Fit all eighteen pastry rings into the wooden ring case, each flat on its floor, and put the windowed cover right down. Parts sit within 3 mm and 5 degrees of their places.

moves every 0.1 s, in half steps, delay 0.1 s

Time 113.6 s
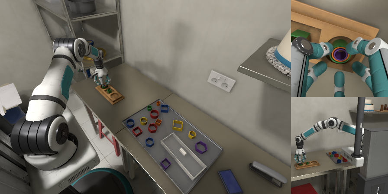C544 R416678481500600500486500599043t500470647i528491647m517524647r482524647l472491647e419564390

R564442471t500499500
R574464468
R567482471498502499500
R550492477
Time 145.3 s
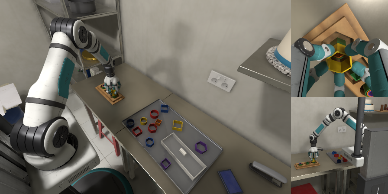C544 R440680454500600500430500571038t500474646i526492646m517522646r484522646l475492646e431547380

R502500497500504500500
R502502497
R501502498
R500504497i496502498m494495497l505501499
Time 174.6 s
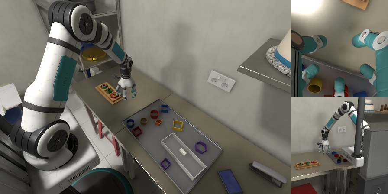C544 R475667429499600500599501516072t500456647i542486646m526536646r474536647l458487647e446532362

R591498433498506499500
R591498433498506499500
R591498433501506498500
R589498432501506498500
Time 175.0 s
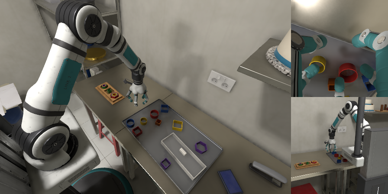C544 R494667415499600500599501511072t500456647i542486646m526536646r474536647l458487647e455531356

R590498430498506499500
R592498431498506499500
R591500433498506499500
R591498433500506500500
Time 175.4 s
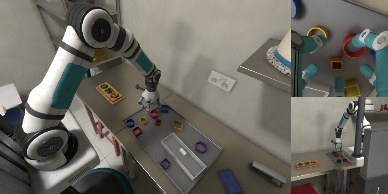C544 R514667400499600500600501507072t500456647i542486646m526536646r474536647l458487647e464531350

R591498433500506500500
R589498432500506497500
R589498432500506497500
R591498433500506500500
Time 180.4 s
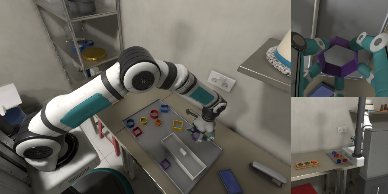C544 R572668359500600500600500495060t500462646i536488646m523531646r478531646l464488646e490547332

R407496563
R406498565502494501500
R409498564500494503500
R409498564500494503500m495495498l506501498
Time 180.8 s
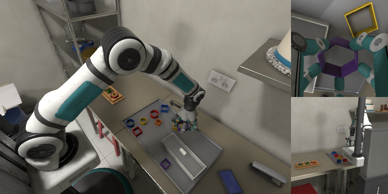C544 R552667373500600500600500499060t500462646i536488646m523531646r478531646l464488646e481539338

R409498564500494500500
R407498563500494500500
R407498563502494501500
R410498563502494501500
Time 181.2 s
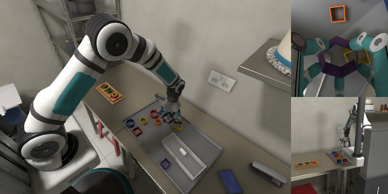C544 R533667388500600499600500504060t500462646i536488646m523531646r478530646l464488646e471534345

R410498563
R410498563502496501500
R409498561502494501500
R410498563502494501500
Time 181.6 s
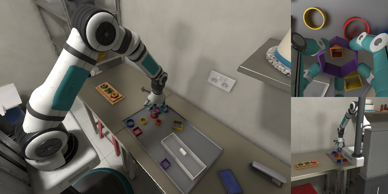C544 R513667402500600500600500507060t500462646i536488646m523531646r478530646l464488646e462531351

R410498563500494500500
R410498563500494500500
R410498563502494501500
R410498563500494503500
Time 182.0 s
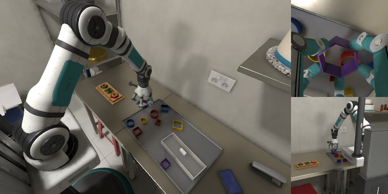C544 R494667416501600500599499512060t500462646i536488646m523531646r478530646l464488646e453531358

R410498563500494503500
R410498563502494501500
R410498560502494501500
R410498563502494501500
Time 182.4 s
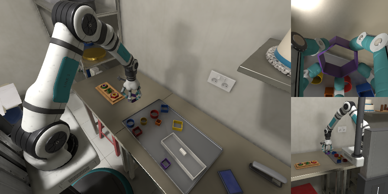C544 R474667430500600500599500516060t500462646i536488646m523531646r478530646l464488646e445533364

R410498563t500504499m494496498r505496498
R410500563502496501500
R411506561500494500500
R418520556500494500500
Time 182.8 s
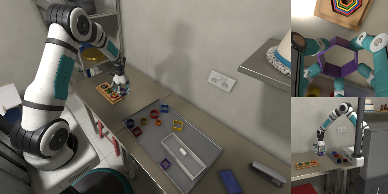C544 R455668444500600500598500520060t500462646i536488646m522531646r478531646l464488646e436537372

R430542547502494501500
R450554533
R475550516
R493534502
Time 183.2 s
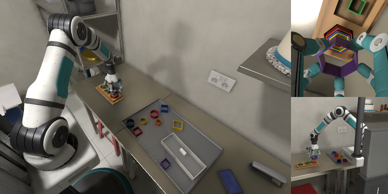C544 R441677454500600499597500523060t500462646i536488646m522531646r478531646l464488646e431546380

hold
R500500497m495495498l505502498
hold
R500498497
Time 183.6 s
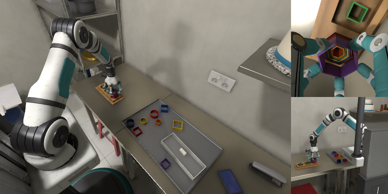C544 R441680454500600500597500523060t500462646i536488646m523531646r478531646l464488646e431547380

hold
hold
R501498496
R502498494
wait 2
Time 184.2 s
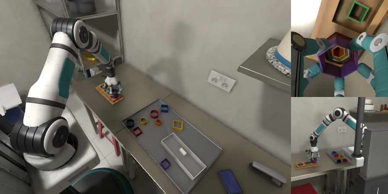C544 R441680454500600500597500523060t500462646i536488646m523531646r478531646l464488646e432547380

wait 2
R500498497500502500500
R500500497
R500502497
R500504497
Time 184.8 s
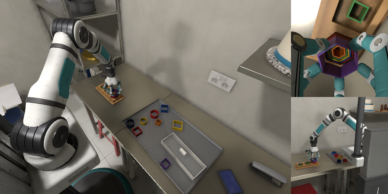C544 R441681454500600500598500522060t500462646i536488646m523531646r478531646l464488646e432547380

R500506497
R500508497
R501508496i494503498m496494498r505496499l505502499
R501506496
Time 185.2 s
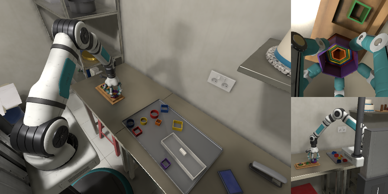C544 R441683454500600500598500522060t500462646i536488646m523531646r478531646l464488646e432549381

R500506497
R500508497
R500510497
R500508497
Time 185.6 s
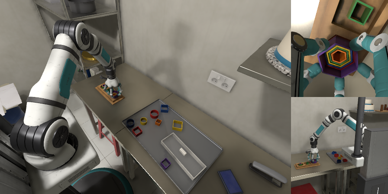C544 R441685454500600500598500522060t500462646i536488646m523531646r478531647l464488646e432550382

R500508497
R500508497
R500508497
R501506498
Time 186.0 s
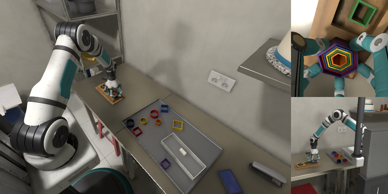C544 R441687454500600500598500522060t500462646i536488646m523531646r478531647l464488646e432551383

R500504497
R500502497
Rm494495498r505495498
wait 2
Rt500502499i497501499m497497499r502498499l503501499
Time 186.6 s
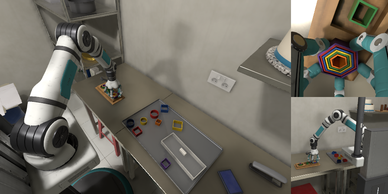C544 R441688454500600500598500522061t500461646i537488646m523532646r477531647l464488646e432552383

Rt500501500i500500501m500499500r500500501l501500500
Rt500499500i501500500m501500500r500501500l499500500
Rt500499500i501500500m501501500r499501500
Rt500499500r499501500l499500500
Rt500499500i501500500m501501500r499502500l498499500
Rt500498500i502499500m501502500r499502500
hold
Rt500499500m501502500r498502501
hold
R500490497r498502501
R500476497
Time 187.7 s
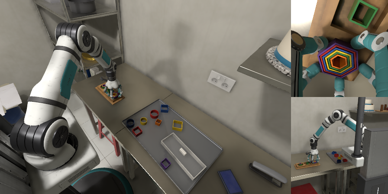C544 R441688454500600500598500522067t500459646i539487646m525534646r476533646l461487646e432552383

R504454495l499500500
R510432490500502500500t500499500
R524422481500506500500i501500500l499500500
R541426468500510500500
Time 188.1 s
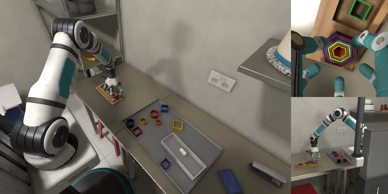C544 R443677452500600500598500521069t500458646i539487646m525534646r475534647l461487646e433543377

R555442456500512500500l499500500
R562464451500512500500
R558484456500512500500
R544494468498512499500
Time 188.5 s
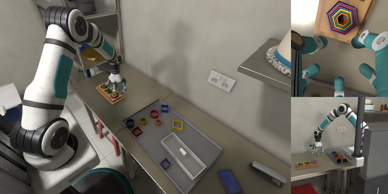C544 R455667444500600501599500512069t500458646i540487646m525534646r475535647l460487646e438535369

R526498479498510499500
hold
hold
hold
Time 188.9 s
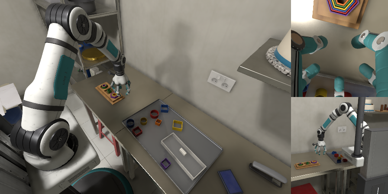C544 R459667440500600500600500507069t500458646i540487646m525534646r475535647l460487646e439535368

R515498486500508500500t500503500i497501500m498498500r503496499l503501500
R533498472500516500500t500506500i494502500m496495500r505494499l506502500
R556496455500518500500t500509500i491503500m494493500r507491499l509503500
R573496443500520500500r502497500
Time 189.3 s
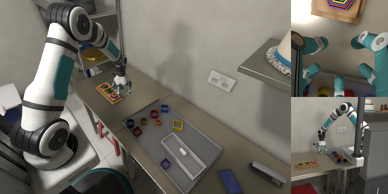C544 R464667437500600500600500499060t500462646i537488646m523531646r478531646l463488646e442533366

R584498435500520500500t500506498i490503497m494492497r506492497l510503497
R588498433500520500500t500500501i500500501m500500501r500500501l500500501
R588498433500518500500t500502501i499500501m499499501r502498501l501500501
R588498433500518500500t500503499i496501499m498496499r503496499l504501499
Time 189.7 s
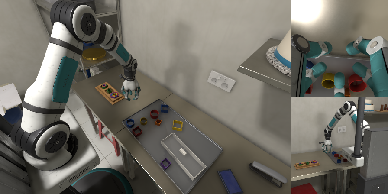C544 R482667423499600500599501484048t500467646i530490646m519526646r482525646l470490646e451531359

R589498432500520497500t500516493i478507490m487481490r513482490l522507490
R589498432500520497500t500501500i499500500m499499500r500500501l501500500
R589498432500518500500t500505499i493502498m496495498r504494498l507502498
R588500433500518500500t500493504i511497505m506509505r494509505l490497505
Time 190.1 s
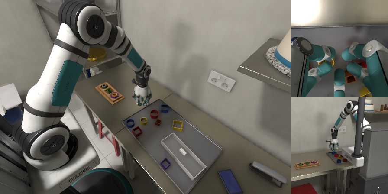C544 R502667409500600500596500470029t500475644i520493643m513517643r487518644l480493643e459530352

R586510432498520499500i507498503l493498503
R583522437498520499500
R570544447500518500500
R550564460501514498500r499501500
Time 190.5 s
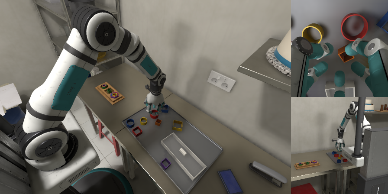C544 R520671396499600500590501457042t500471647i527491646m517524646r483524647l473491646e470535349

R527562478500508497500
R510546490
R501524496
hold
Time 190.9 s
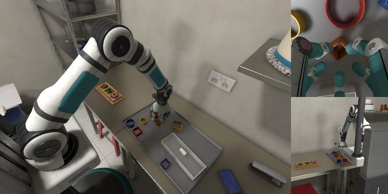C544 R525683391500600500588500452043t500470647i528491646m517524646r483524646l472491646e475541351

hold
hold
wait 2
R500498500
hold
